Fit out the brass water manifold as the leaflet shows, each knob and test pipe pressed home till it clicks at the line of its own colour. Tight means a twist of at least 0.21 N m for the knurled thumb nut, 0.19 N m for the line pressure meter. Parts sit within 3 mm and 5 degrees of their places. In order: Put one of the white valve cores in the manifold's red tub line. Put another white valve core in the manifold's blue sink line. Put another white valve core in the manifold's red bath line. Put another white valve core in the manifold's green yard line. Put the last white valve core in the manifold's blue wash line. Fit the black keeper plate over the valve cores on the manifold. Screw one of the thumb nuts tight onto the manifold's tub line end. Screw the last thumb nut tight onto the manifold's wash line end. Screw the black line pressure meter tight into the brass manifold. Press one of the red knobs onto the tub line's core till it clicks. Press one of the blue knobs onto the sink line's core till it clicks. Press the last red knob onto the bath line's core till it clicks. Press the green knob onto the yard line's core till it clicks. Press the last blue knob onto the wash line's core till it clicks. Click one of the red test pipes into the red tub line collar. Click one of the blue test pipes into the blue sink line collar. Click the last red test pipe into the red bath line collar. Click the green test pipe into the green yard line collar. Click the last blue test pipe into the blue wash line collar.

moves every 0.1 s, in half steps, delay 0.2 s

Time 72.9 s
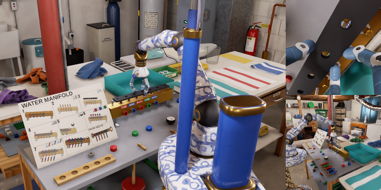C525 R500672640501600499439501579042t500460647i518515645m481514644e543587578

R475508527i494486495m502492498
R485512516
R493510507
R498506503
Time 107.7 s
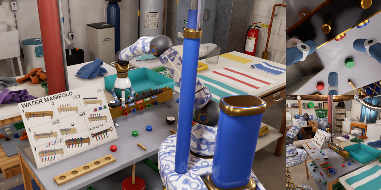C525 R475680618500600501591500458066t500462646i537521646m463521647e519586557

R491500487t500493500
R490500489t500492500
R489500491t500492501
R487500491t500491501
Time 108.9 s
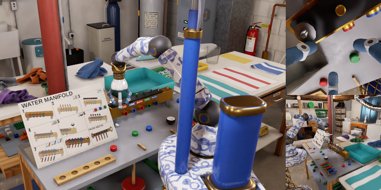C525 R471680613501600500591499459065t500464646i537521646m463521647e518586555

R499502502500500500500t500477501
R503500499t500475501
Rt500478500
R496500507502502501500t500482500
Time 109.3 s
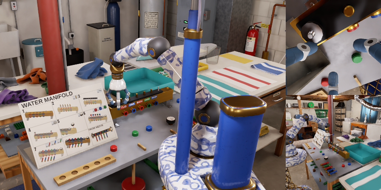C525 R470680612501600499592499460067t500461646i537521646m463521647e517587555

hold
Rt500484501
R494498506t500494501i497498500m503498500
R497488501t500506501i492496500m508496500
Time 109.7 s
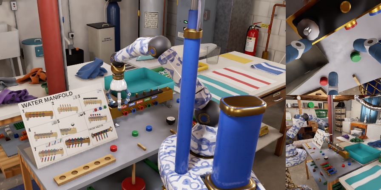C525 R470680612501600499592499460071t500455646i537521646m463521647e517586554

R499478497500494500500t500510500i490494500m511494500
R495470504500474500500t500511499i491495500m510495499
R483474515500454500500t500510499i496498500m505497499
R477486525500436500500t500503499
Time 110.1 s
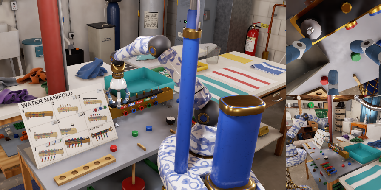C525 R470678612501600500592499461060t500458647i531518646m469518647e518585554

R475496527500422500500t500505499i495497498m506496498
R474498529499416502500t500502500i499499500m501499500
R475504527499418502500t500504501m500500501
R477516525499430502500t500504501
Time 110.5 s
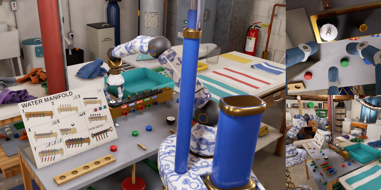C525 R466674615501600500600499497048t500465646i526516646m474515646e518588558

R483526520501450503500t500501500i499499500m501500500
R491528511502472501500t500505498i493496498m507496498
R496526502t500502500i500500501m499500500
R500516500i502501501m498501501
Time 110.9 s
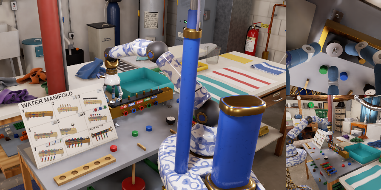C525 R461677621501600500585500552042t500469647i525514646m475514647e516595565

Rt500499501
hold
hold
R500500500500504500500t500504500i497498500m504498500
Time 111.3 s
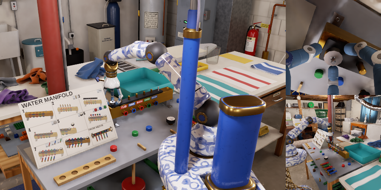C525 R461681622501600501583499556040t500471647i524514647m476514647e515596565

R500500500500506500500t500505500i495497500m505497500
R501500498500506500500t500505500m505497500
R501498498500508500500t500505500i495497500m505497500
R501498498500508500500t500505500i495497500m505497500
